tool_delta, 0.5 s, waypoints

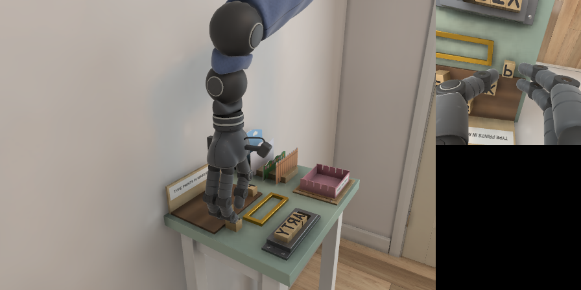R 12 360 567, 1 100 -1, -53 0 -85, 31, tips 0 -27 177, 15 26 178, -15 26 178. Camera 409, -2 36 93, 100 5 0

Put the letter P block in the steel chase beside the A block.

R501500496501499404501t500500500i500500500m500500500
